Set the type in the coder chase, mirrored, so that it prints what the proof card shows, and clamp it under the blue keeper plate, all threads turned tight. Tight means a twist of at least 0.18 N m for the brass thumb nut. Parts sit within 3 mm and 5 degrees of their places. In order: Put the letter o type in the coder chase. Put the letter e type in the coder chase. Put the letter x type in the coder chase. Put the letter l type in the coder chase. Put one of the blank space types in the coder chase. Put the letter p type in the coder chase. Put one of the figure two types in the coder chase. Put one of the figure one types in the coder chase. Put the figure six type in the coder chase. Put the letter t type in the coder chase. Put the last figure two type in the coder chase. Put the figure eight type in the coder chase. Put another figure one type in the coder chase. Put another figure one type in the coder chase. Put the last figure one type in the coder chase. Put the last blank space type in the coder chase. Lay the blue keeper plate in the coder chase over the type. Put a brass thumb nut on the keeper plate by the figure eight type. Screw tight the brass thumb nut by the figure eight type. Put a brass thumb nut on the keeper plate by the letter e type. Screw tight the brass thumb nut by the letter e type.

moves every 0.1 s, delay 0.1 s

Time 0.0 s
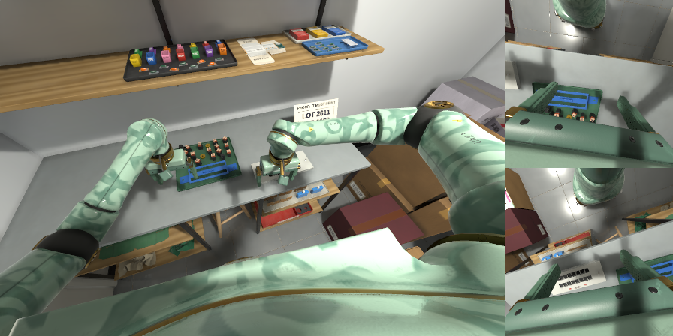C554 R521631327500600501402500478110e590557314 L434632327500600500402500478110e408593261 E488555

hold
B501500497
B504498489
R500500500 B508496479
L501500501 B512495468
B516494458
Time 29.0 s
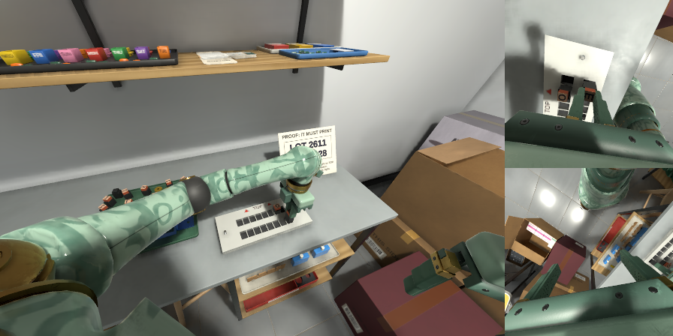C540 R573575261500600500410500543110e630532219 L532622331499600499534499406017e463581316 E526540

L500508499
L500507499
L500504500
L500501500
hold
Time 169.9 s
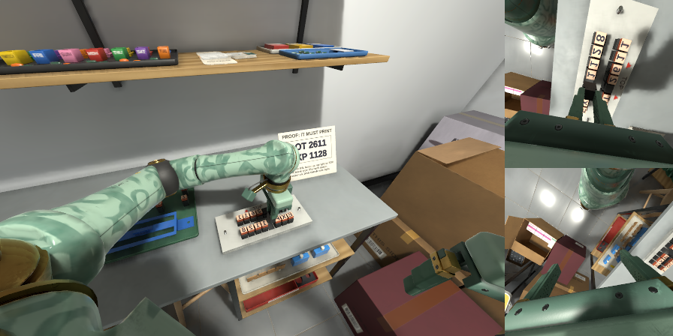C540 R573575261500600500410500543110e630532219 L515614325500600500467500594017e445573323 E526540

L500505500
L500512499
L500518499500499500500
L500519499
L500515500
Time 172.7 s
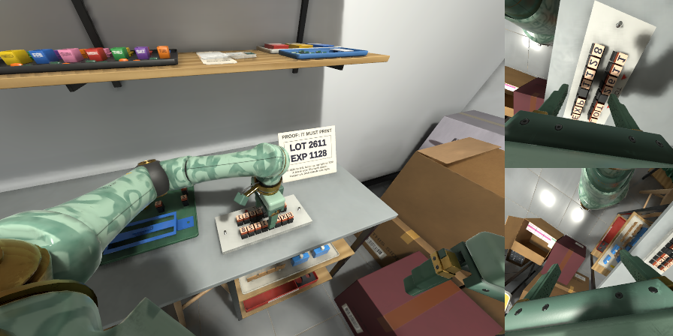C540 R573575261500600500410500543110e630532219 L507615325500600500455500589074e436572323 E526540

L436497497499473501500
L433498496500472501500
L432499496500472500500
L432501496499471500500
L432501497499471500500
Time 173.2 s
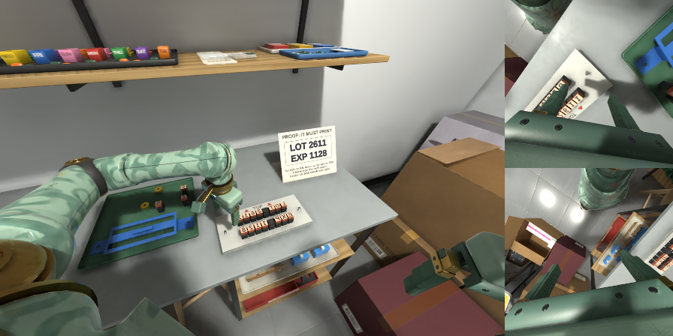C540 R573575261500600500410500543110e630532219 L479614323500600500423500564074e404565314 E526540

L433502496499471501500
L433503496500472501500
L433504497500472501500
L434504497500473500500
L439505497500475500500
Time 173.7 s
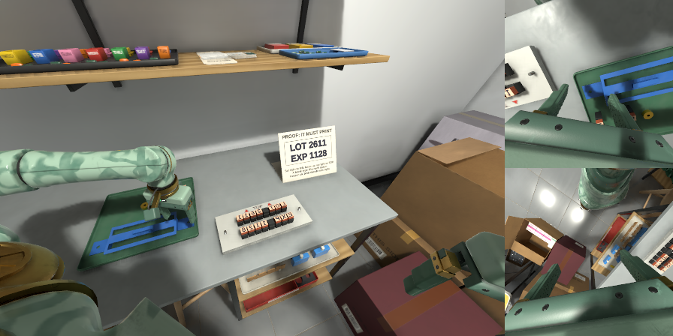C540 R573575261500600500410500543110e630532219 L441615321500600499401500512074e378544290 E526540

L447506497500478500500
L458507498500482500500
L467507499500486501500
L476509498500490501500
L483510498500493500500
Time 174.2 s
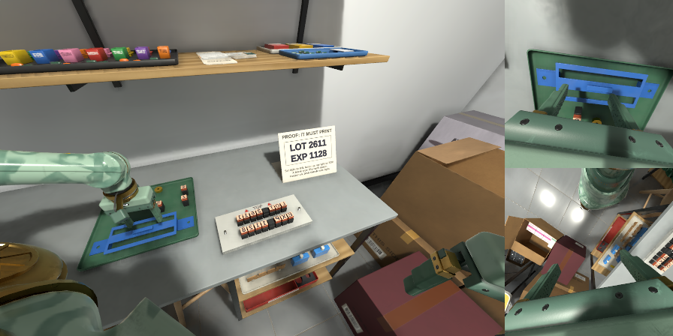C540 R573575261500600500410500543110e630532219 L417618320500600499403500477074e373527275 E526540

L490508499500496500500
L495505500500498500500
hold
hold
hold
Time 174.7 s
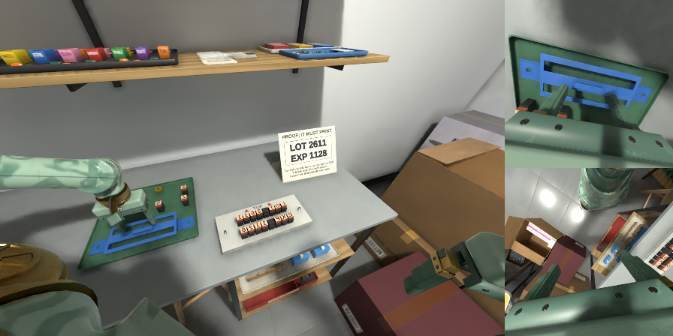C540 R573575261500600500410500543110e630532219 L410622319500600499405500467074e373526274 E526540

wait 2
L500505499
L500511499
L500515500
L500515500
L500511499
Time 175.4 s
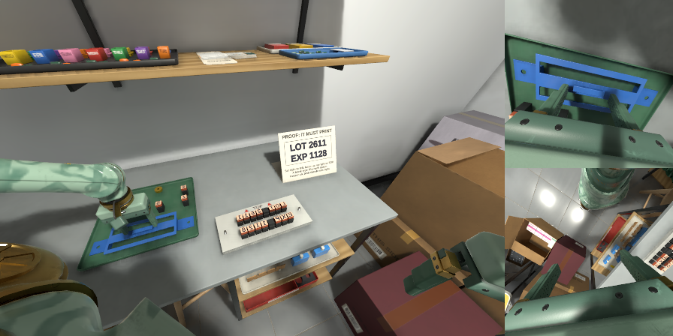C540 R573575261500600500410500543110e630532219 L411627319500600499405500467074e373528276 E526540

L500507499
hold
hold
hold
L500499500500500500460
L500499500500500500460
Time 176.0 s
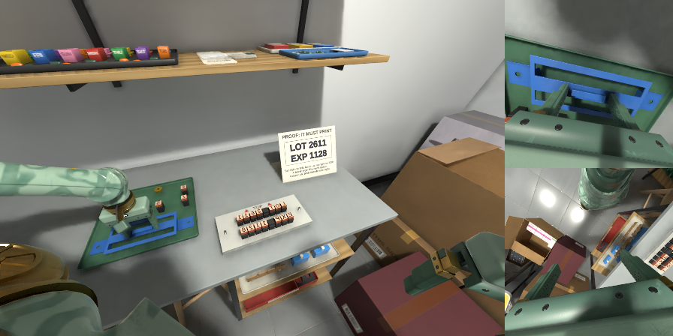C540 R573575261500600500410500543110e630532219 L411630319500600499405500467074e373530277 E526540

L500500500500500500460
L500500500500500500490
L500497500500500500490
L500491500500500500490e498498494
L500482500
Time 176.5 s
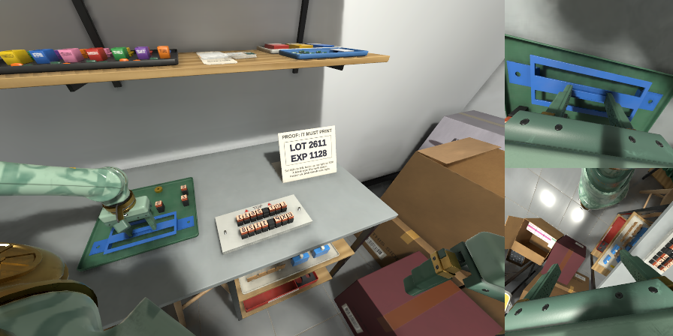C540 R573575261500600500410500543110e630532219 L411629319500600499405500467059e373530277 E526540

L500473499
L499467499
L500464499
L505470500500500500500
L512482501
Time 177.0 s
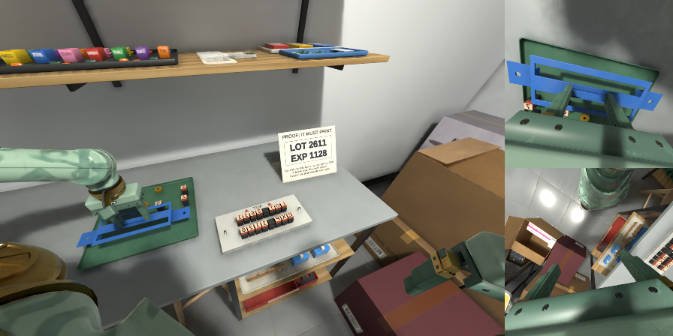C540 R573575261500600500410500543110e630532219 L410616319500600499405500467059e372523271 E526540

L522491503
L533495505
L544497507
L551498509
L555499511
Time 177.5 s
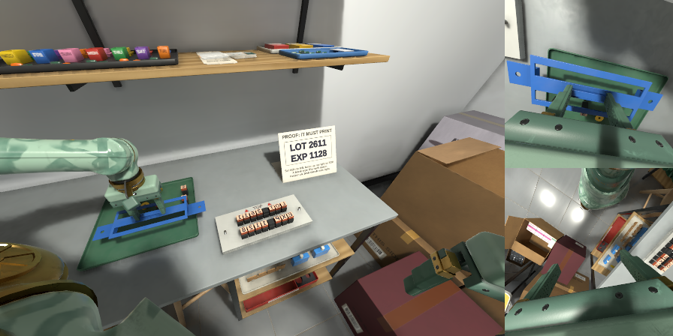C540 R573575261500600500410500543110e630532219 L427610322499600499406499467059e374528278 E526540

L556499512
L556499512e530558543
L556499512e538550542
L556500511501499500500e544540540
L556501510
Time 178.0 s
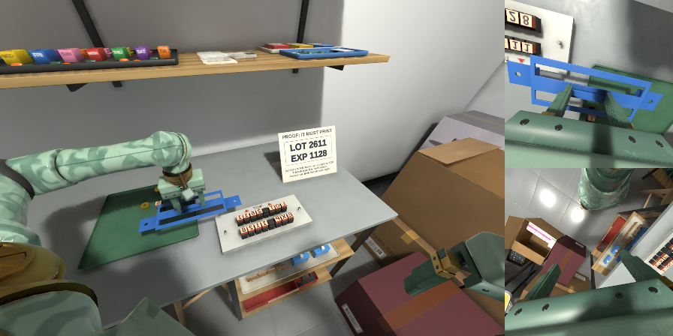C540 R573575261500600500410500543110e630532219 L455610328499600499406499467059e386555300 E526540

L557501508
L557501507
L556502504
L556503501
L553503498
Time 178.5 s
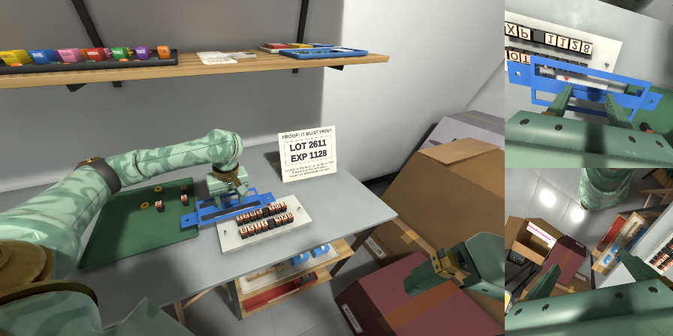C540 R573575261500600500410500543110e630532219 L485612332499600499406499466059e413567317 E526540

L548503497e545509510
L539503495e537509505
L531504494
L522505495
L516506496
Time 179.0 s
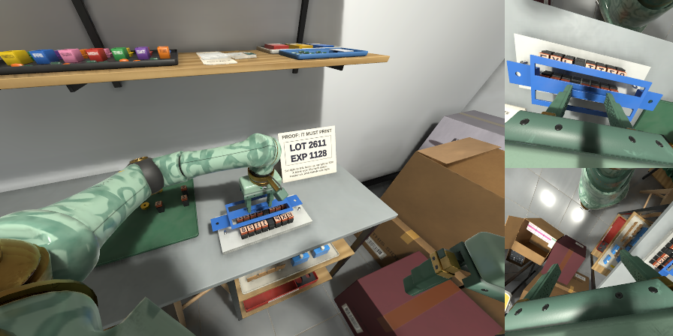C540 R573575262500600500410500543110e630532219 L507614331499600499406499466059e435571323 E526540

L510505497
L505503498
L502501499
hold
hold
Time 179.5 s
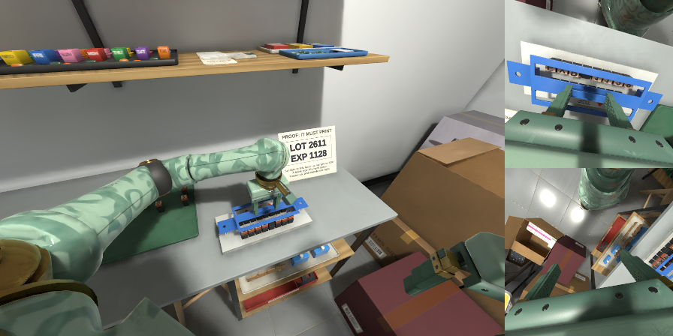C540 R573575262500600500410500543110e630532219 L511616330500600500406500466059e440573323 E526540

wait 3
L500502499
L500506499499500500500
L500509499
L500509500
L500509500
L500507499
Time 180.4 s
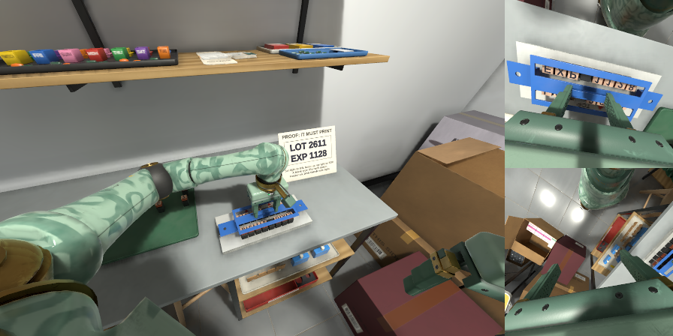C540 R573575261500600500410500543110e630532219 L511619330500600499406499466059e440575322 E526540

L499506499
L499506500
L499507500
L500507500e500509496
L500506499
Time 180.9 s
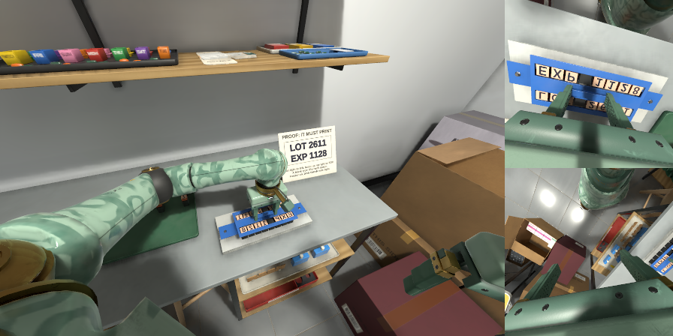C540 R573575262500600500410500543110e630532219 L510624330500600499406499466059e440577321 E526540

L500504499
L500502500
hold
hold
hold
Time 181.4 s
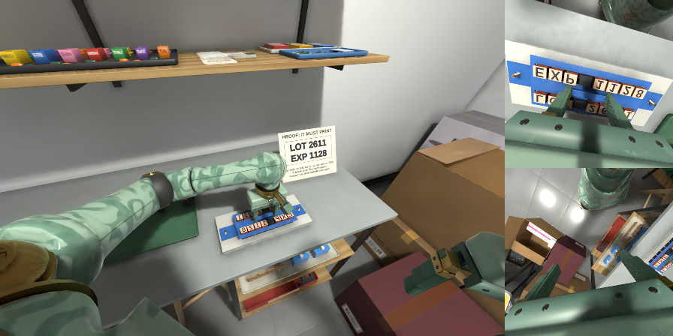C540 R573575261500600500410500543110e630532219 L511626330500600499406500466059e440580319 E526540

L500500499500500500515
hold
hold
hold
L500495500
L500487500
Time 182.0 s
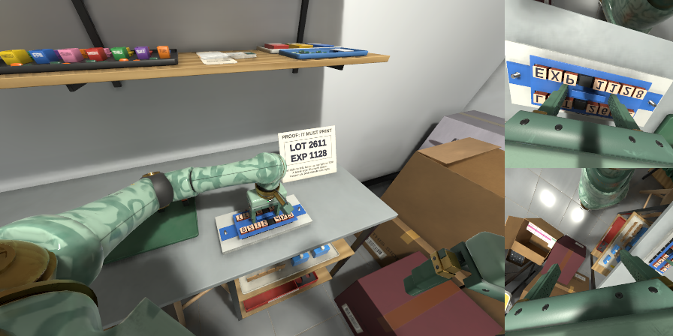C540 R573575261500600500410500543110e630532219 L511626330500600499406500466074e440580319 E526540

L495483501500500500466
L486484504
L474488509
L463491513
L453493516e459494493
